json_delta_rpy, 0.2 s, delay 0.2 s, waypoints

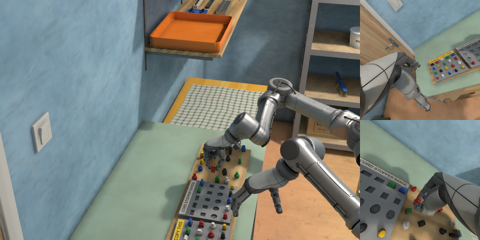R 648 -223 81, 0 0 -100, 94 -34 0, 4, tips 16 35 134, 18 63 135, 7 49 68, -11 47 60. L 549 246 278, 0 0 -100, -100 0 0, 104, tips 9 10 133, 25 -112 135, 6 -113 135, -11 -113 131. Base. Camera 751 1284 1164, 2 -86 -50, -100 -2 1

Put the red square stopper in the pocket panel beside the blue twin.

{"right": {"position": {"x": 4.7, "y": 53.0, "z": -15.1}, "rotation": {"roll": 0.5, "pitch": 0.1, "yaw": 6.6}, "grip": 0.00, "thumb": {"thumb_x": 0.8, "thumb_y": 10.0, "thumb_z": -2.6}, "index": {"index_x": 1.2, "index_y": -10.9, "index_z": -4.0}, "middle": {"middle_x": 0.0, "middle_y": 0.0, "middle_z": -0.2}, "ring": {"ring_x": 0.0, "ring_y": 0.3, "ring_z": -0.1}}, "left": {"position": {"x": 0.3, "y": 0.5, "z": -0.1}, "rotation": {"roll": 0.0, "pitch": -0.1, "yaw": 0.0}}, "base": {"forward": 0.2, "left": 0.2, "turn_left": 0.0}}
